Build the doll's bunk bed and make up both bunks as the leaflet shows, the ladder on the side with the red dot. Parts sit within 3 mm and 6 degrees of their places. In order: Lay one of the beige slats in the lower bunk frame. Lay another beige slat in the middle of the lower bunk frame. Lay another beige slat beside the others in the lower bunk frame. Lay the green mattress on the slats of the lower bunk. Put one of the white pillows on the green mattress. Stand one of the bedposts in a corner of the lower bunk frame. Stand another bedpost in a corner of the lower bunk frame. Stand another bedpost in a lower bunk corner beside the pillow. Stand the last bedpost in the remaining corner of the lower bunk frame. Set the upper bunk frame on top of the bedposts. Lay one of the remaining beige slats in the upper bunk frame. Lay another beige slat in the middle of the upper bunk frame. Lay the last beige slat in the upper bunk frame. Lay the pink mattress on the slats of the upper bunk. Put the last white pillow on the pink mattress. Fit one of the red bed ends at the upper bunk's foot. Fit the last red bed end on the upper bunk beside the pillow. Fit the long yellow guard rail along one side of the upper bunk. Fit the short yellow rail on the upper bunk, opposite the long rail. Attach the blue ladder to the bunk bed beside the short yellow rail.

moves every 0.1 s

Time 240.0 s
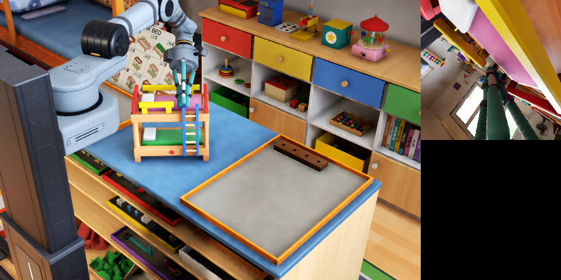C534 R477719634502554416496584554012e456643653

R500505501500499500507
R500505500500500500500
R500504500
R501504500
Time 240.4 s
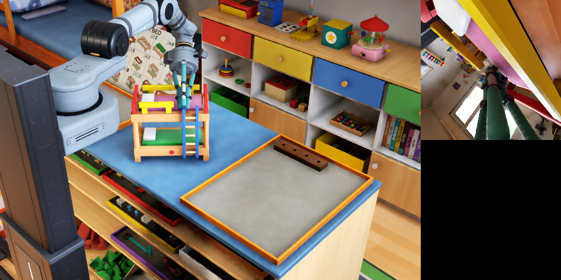C534 R477721634502553416496584553013e456646653

R500504500
hold
hold
R500500500500500500510
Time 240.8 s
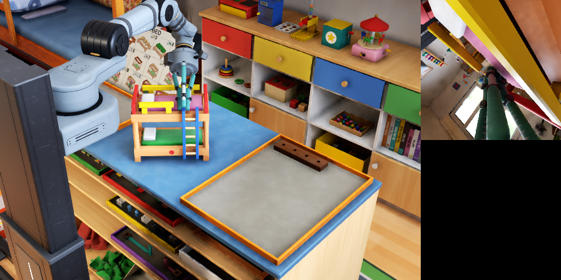C534 R477722634502554416496584553013e456647653

R500500500500500500505
hold
hold
hold
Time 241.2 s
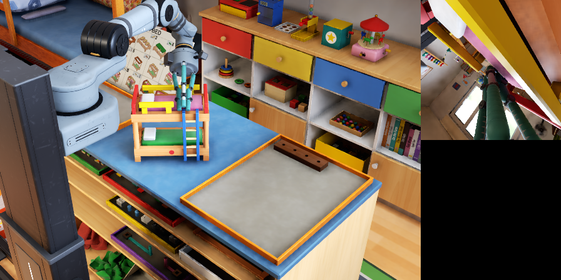C534 R477722634502554416496584553018e456647653

hold
hold
R500489502
R500477504
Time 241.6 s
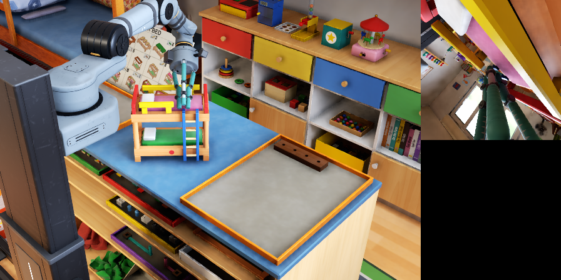C534 R477718635502554416496584554018e456646653

R500469505
R499464504
R497458499
R493455493499500500540
